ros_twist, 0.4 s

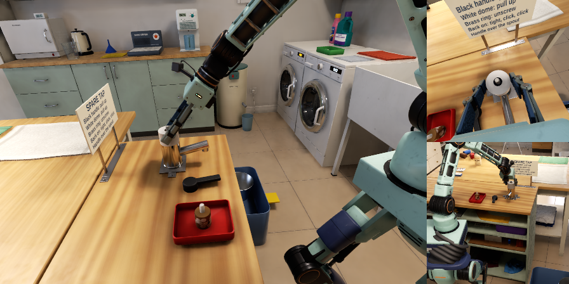R 542 -356 901, 61 -13 -78, -21 -98 0, 64. Base. Camera 563 258 1206, -21 -84 -50, -96 27 -4

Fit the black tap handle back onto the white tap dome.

twist: {linear: {x: 0.000, y: 0.001, z: 0.004}, angular: {x: 0.00, y: 0.00, z: 0.00}}
gripper: {position: 0.080}
cmd_vel: {linear: {x: -0.001, y: 0.001}, angular: {z: 0.000}}
